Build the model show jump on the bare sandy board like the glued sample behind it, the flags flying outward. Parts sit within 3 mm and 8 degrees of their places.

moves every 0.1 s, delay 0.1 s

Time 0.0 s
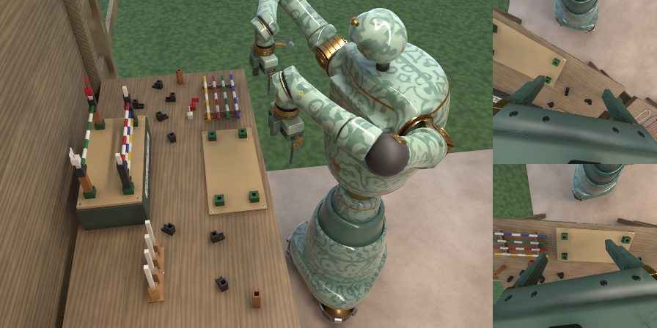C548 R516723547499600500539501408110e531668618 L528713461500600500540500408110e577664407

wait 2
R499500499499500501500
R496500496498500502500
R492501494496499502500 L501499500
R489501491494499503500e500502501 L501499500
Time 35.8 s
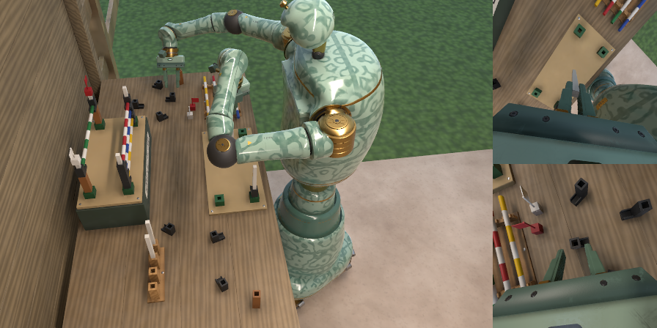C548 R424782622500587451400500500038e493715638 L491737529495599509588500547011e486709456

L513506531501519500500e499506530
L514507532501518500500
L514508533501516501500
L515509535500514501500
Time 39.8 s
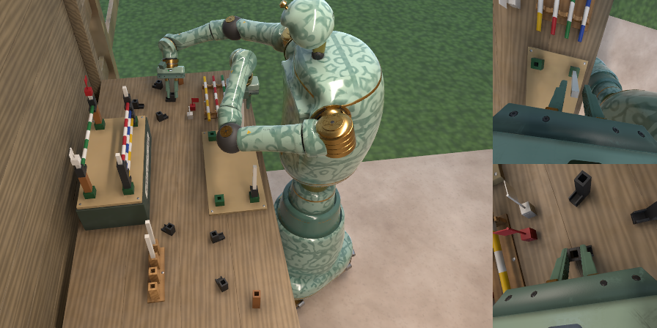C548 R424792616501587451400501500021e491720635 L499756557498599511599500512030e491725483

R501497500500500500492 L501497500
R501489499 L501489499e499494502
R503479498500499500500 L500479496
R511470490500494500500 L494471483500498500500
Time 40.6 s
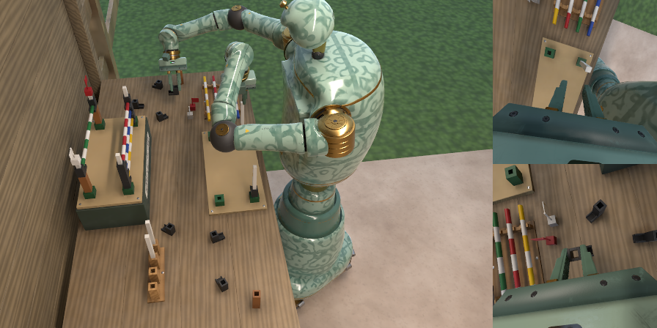C548 R430777610507588452401500485021e497712642 L495743545497599512598501521030e486713471

R525478480499480500500 L477492448501483501500
R525479479500481500500 L478495448501483501500
R526480479500481499500 L478497448502482500500
R526482479500480499500 L478498449502482501500
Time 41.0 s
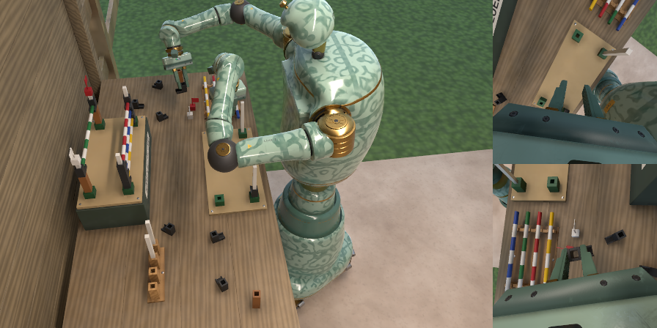C548 R442766600522588457411500455021e498706644 L484739521492599514588500548030e489710443

R526482478500480499500 L477499448501482501500e517503454
R527483478500481499500e497489498 L478500448500483501500e519504458
R527484478499481499500 L478500448500483501500e521504461
R527485478499481499500 L478499448501482501500
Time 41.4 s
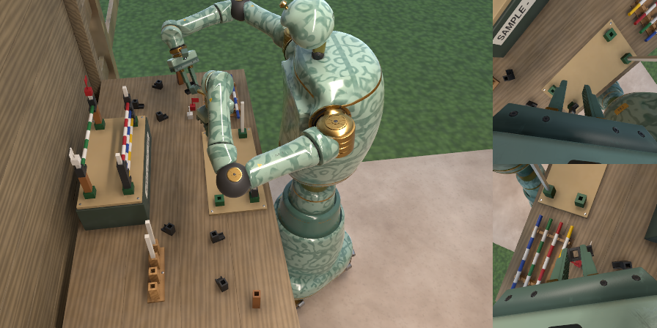C548 R453759591534587465427501432021e497702643 L473739499487598513572500569030e497712424

R527486478500480500500 L478500448501482502500
R527487478500481500500 L478500448500483502500
R527487478500481499500 L477500448500483502500
R527488478499481499500 L477499448501482502500
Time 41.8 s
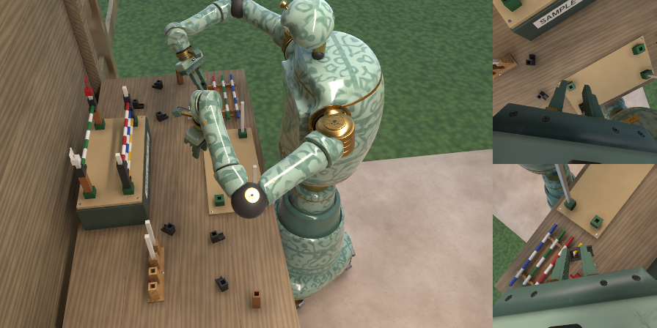C548 R464753581542587476450501414021e495699640 L463738476482598511552500586030e507713411

R527489478499481500500 L478500448501482502500
R527489478500481500500 L478500449500483502500
R526489478500481499500 L478500449500483502500e513505490
R526489478500481499500 L478501448500482502500
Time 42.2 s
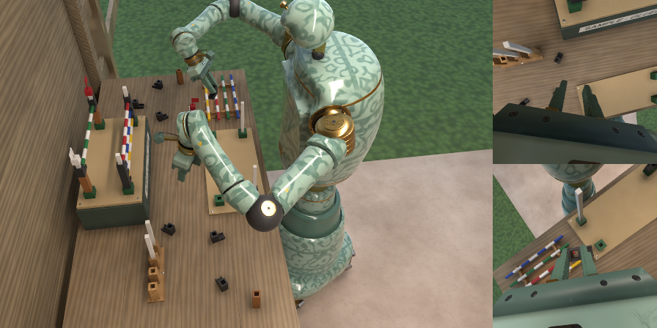C548 R476748571548587490477501403021e490696635 L453738454477597507528499596030e515714404

R526490478500482499500 L478503448500483502500
R527490478499483500500 L478503448499483502500
R526490478499484500500 L478505449499483502500
R521493482500489500500 L479508452499485502500
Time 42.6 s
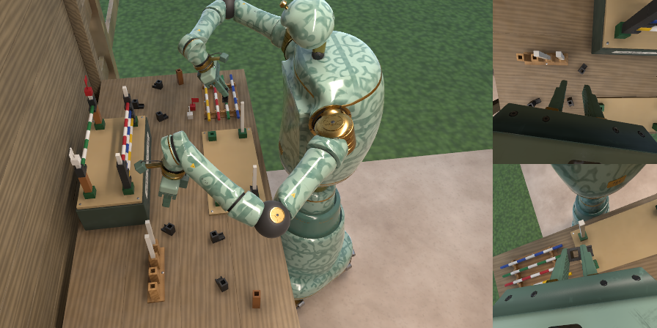C548 R487744561549587502504501400021e483693626 L443740431474597501502499600030e517716402

R514496487500495499500 L481511458499489502500
R508498494 L485513471499494502500
L491513486
L496508496
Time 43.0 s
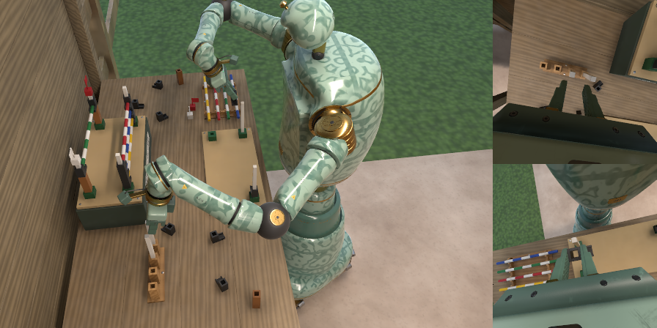C548 R492742556549587506512501401021e481693623 L436744416473596497488500599030e517718402

L499502500
hold
hold
hold
hold
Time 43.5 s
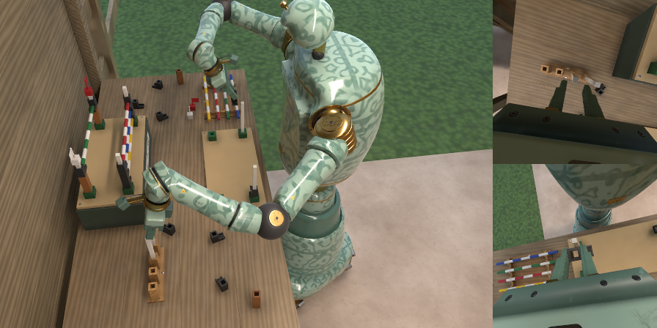C548 R492742556550587506511501401021e481693623 L435746414472596496488500599030e517719403

hold
L500499501
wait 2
L501500500
hold
R505500501
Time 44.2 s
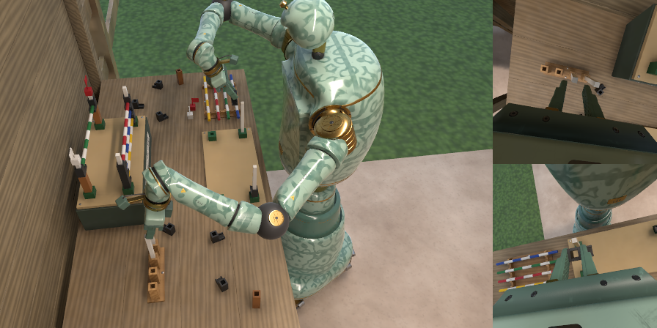C548 R492742556550587506511501401021e481693623 L435746415472596496488500599030e517719403

R514502502500500501500
R519504502
R517506502
R512506502
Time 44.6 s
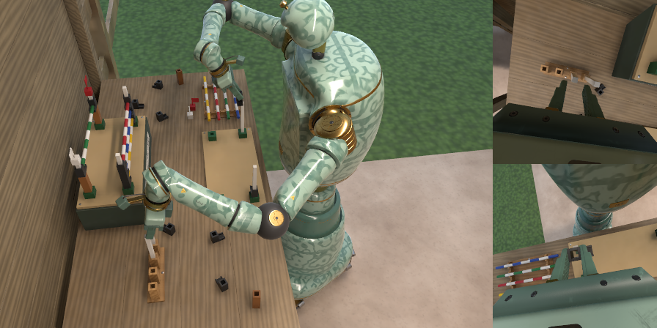C548 R498744557549587506511501401021e482695625 L435746415472596496488500599030e517719403

R505505501
R501505500
R501505500
R501503500
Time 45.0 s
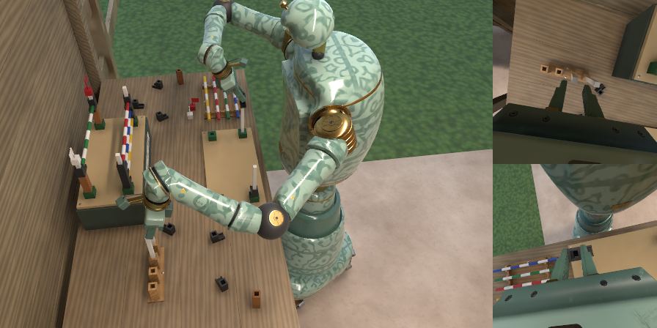C548 R499746557549587506511500401021e482696625 L435746415472596496488500599030e517719403

hold
hold
R500509501
R500520501500499500500
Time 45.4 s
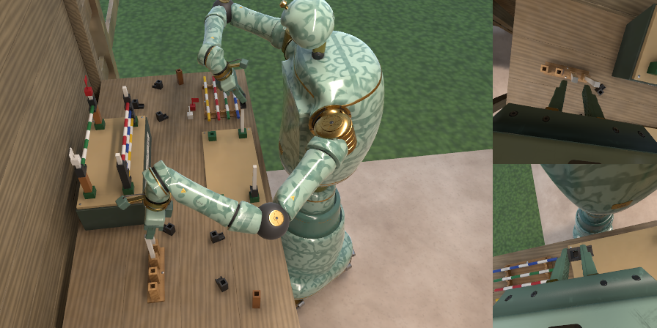C548 R499748557549587506511501401021e482697625 L435746415472596496488500599030e517719403

R500531501
R500540501 L500501500
R500544500 L498506500
R500543500 L497512500501499500500
